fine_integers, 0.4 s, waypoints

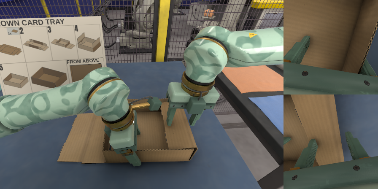R 514 -132 64, 1 8 -100, 0 -100 -8, 59. L 470 1 16, 1 -26 -97, -100 2 -2, 82. Base. Head -3 40. Camera 257 -4 383, 77 -4 -64, -5 -100 0
51358,-13159,6431,-30658,47,-178,5870,46974,58,1612,20603,-21135,2931,8189,0,0,0,-516,6967

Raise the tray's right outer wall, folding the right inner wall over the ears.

51442,-12565,7523,-29535,49,-134,5755,46964,73,1356,20606,-21063,2763,8098,0,-7,-6,-520,6964
